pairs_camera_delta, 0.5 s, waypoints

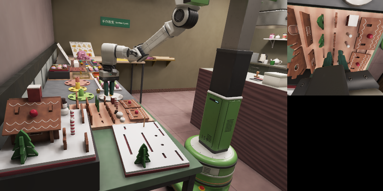R -190 -14 966, -7 95 31, 80 -13 59, 21. Base. Camera 404, 7 -95 -31

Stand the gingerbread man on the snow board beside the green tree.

position x=-42 y=-11 z=+89 rotation rx=-1.1 ry=+13.5 rz=+4.3
